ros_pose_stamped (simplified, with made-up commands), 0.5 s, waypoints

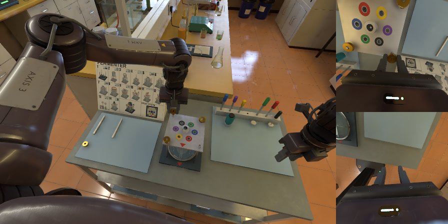R 431 -280 272, 0 0 -100, 36 -93 0, 34. L 554 128 218, 1 0 -100, -18 98 0, 26. Base. Camera 130 21 750, 60 19 -78, 29 -96 0
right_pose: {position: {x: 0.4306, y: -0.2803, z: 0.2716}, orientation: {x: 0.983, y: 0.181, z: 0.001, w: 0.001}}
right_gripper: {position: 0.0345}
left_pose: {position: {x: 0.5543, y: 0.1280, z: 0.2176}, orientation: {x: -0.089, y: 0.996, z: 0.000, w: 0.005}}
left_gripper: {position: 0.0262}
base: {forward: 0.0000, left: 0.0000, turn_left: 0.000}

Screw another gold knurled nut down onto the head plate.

right_pose: {position: {x: 0.4307, y: -0.2804, z: 0.2715}, orientation: {x: 0.983, y: 0.181, z: 0.001, w: 0.001}}
left_pose: {position: {x: 0.5545, y: 0.1284, z: 0.2064}, orientation: {x: -0.089, y: 0.996, z: 0.001, w: 0.005}}
left_gripper: {position: 0.0000}
